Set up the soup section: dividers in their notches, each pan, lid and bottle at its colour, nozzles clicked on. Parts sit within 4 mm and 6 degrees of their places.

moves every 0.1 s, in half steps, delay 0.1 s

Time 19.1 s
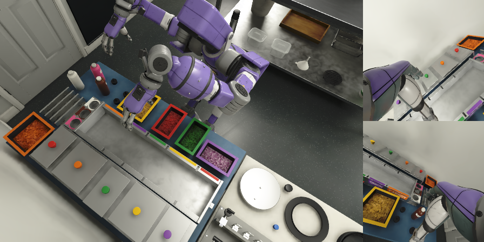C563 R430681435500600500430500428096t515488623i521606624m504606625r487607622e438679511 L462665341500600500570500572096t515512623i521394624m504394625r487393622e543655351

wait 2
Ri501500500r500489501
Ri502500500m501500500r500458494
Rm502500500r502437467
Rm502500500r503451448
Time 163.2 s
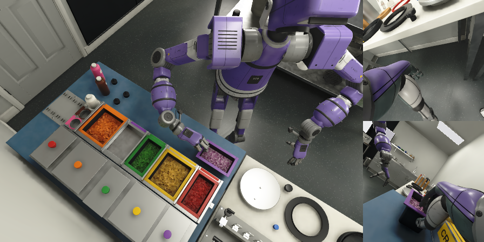C563 R527744337546583469569444454025t515527625i524567625m506567625r490540565e479698430 L654785346500597525500475597096t515512623i521394624m504394625r487393622e701686396

R508512497t500501500i500498500m500499500
Rt501514496i499494499m500493498r500500499
Rt500501500i500499500m501499500r500500501
Rt501509497i499496499m500495498r500500499
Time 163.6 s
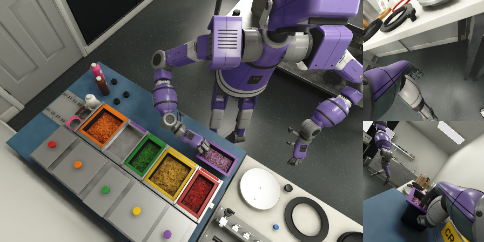C563 R528746336546583469569444454010t515536623i523562625m506561625r490540565e479699430 L654785346500597525499475597096t515512623i521394624m504394625r487393622e701686396

Rt503524490i498488496m499488495r500500498
Rt500500501i500497501m500496501r500500501
Rt499491503i501504502m501503502
Rt502515493i499493497m500491495r500500499
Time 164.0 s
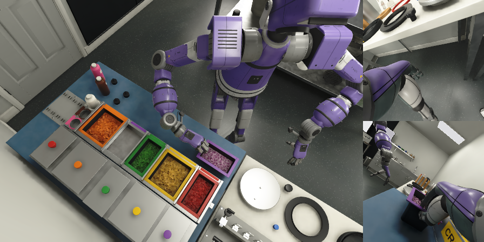C563 R528746336546583469569444454006t515538623i523560625m506558625r490540566e479699430 L654785346500597525499475597096t515512623i521394624m504394625r487393622e701686396

Rt507541474i497477489m498478487r500500497
Rt509548462i496472485m498473483r500500497
Rt509544465m497473483r500500497
Rt508542467i499473485r500500497
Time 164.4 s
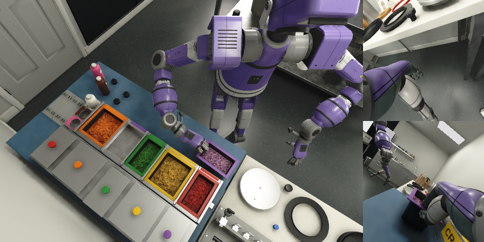C563 R528746336546583469569444454000t517546620i521557624m506556624r490540562e479699430 L654785346500597525499475597096t515512623i521394624m504394625r487393622e701686396

Rm498473482r500500497
R500500500500500500500r500501497
hold
Rr500501497
R500498500
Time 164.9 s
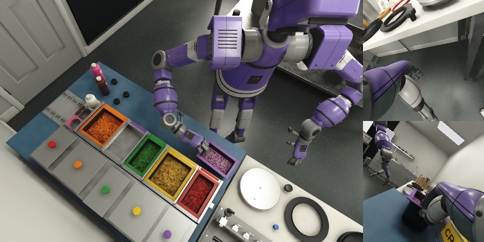C563 R528746336547583468569444454000t517546620i522557624m506556624r490541558e480699430 L654785346500597525500475597096t515512623i521394624m504394625r487393622e701686396

R500478500
R498452501t507541467r500501499
R496422501
R494400502500504500500e464444511
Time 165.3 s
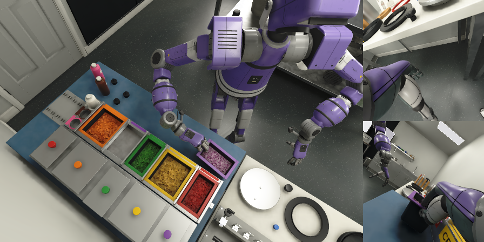C563 R528739336546583469569444454000t517546620i522557624m506556624r490542556e476694431 L654785346500597525500475597096t515512623i521394624m504394625r487393622e701686396

R482392506499510498500e470440524
R469396512499516498500
R451418518499526498500t506540468i496472484m498473481
R436442521499536498500
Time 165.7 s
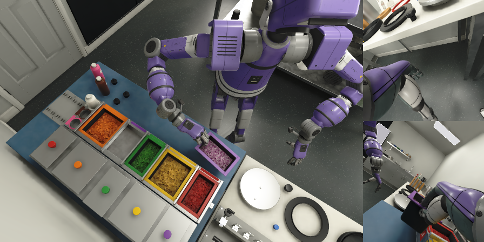C563 R523717338543583465565445448000t517546620i522557624m506556624r490543556e473683439 L654785346500597525499475597096t515512623i521394624m504394625r487393622e701686396

R427468522499540498500
R429488521499538498500
R429496521497538500500e546496561
R426496521497540500500
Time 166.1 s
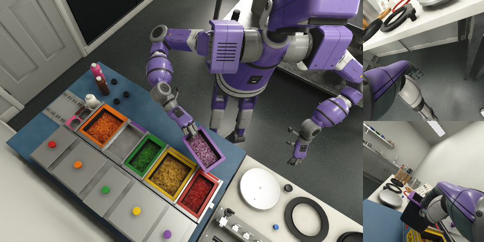C563 R508711342532583454547444432000t517546620i523557624m506556624r490543556e482681454 L654785346500597525500475597096t515512623i521394624m504394625r487393622e701686396

R429496521497540500500t505540469m498473480e553510546
R427496522499540498500e557520543
R427494522499540498500e559526534
R427496522498540501500e551516530
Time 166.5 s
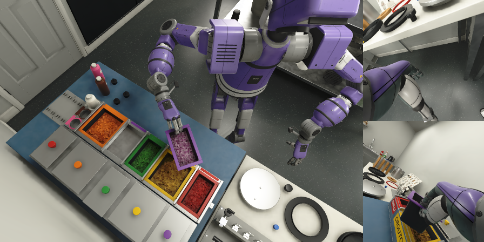C563 R492710347517582446526443422000t517546620i523557624m506556624r490543556e493684463 L654785346500597525500475597096t515512623i521394624m504394625r487393622e701686396

R431494520498538501500e545518522
R431494520497538500500e537512518
R431496520497540500500e532508514
R429494521498540501500e530514508
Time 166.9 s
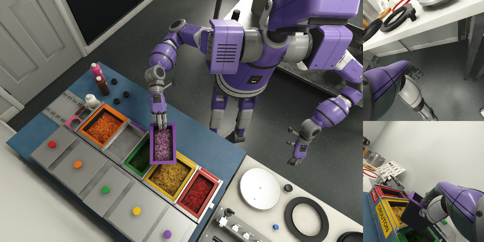C563 R476710351502582443503443418000t517546620i523557624m506556624r490543556e501686467 L654785346500597525499475597096t515512623i521394624m504394625r487393622e701686396

R429494521500540500500t505539470m498472479e525516504
R430494518498540501500
R428496520498540501500
R430496518497538500500
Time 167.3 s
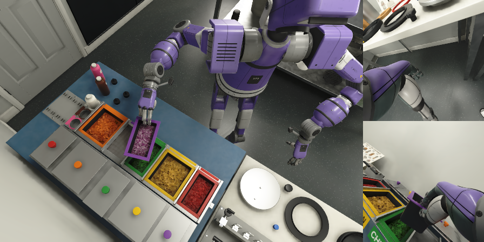C563 R460709356485582445479443421000t517546620i523557624m506556624r490543556e505690467 L654785346500597525499475597096t515512623i521394624m504394625r487393622e701686396

R434508518497538500500
R440528516498534501500e527550473
R465556510500520500500e524534483
R488576504t504539471
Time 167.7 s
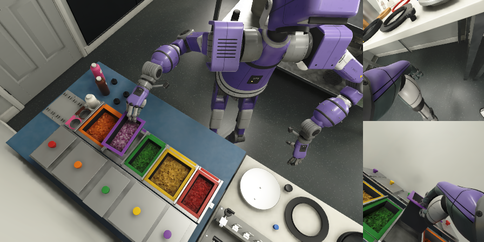C563 R447712360472582449460442429000t517546620i523557624m506556624r490543556e510699462 L655785346500597525499475597096t515512623i521394624m504394625r487393622e701685396

R498574501
R501554502500500503500
R501528502
hold
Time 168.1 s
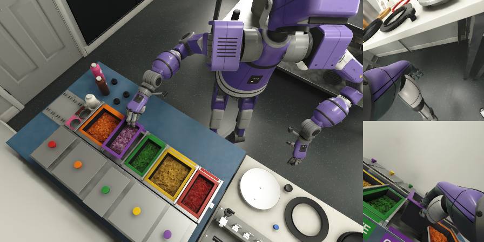C563 R446726360471582450459442429000t517546620i523557624m506556624r490543556e512701462 L654785346500597525500475597096t515512623i521394624m504394625r487393622e701686396

hold
hold
hold
hold
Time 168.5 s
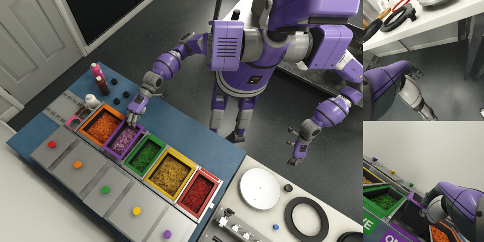C563 R446727360471582450459442429000t517546620i523557624m506556624r490543556e512701462 L654785346500597525499475597096t515512623i521394624m504394625r487393622e701686396

R502496499t504538472
hold
hold
hold
R500508500497504495500
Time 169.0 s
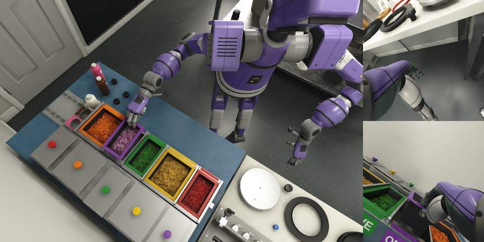C563 R446726360471582450459442429000t517546620i523557624m506556624r490543556e512701461 L654785346500597525499475597096t515512623i521394624m504394625r487393622e701686396

R502518499496506491500
R503524498495504489500
R502520496496504491500
R502512499t503538473i495472483m497471478
